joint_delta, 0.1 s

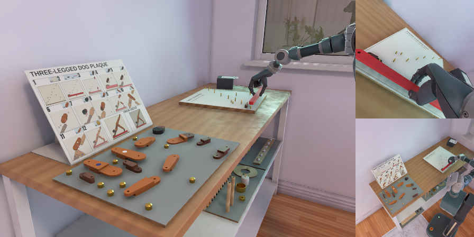R joints 84 109 -101 86 105 -36 -21, 348 -667 61, 2 0 -100, 98 -18 1, 17, tips 15 30 124, 23 62 125, 7 62 124, -10 42 56, -22 41 51. Torso joints 654. Base. Camera 398 788 368, 25 -92 -31, -97 -26 0

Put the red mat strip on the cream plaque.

R500496491495504507496485t502521492i498489496m499491496r500500500l501499500 B500500500
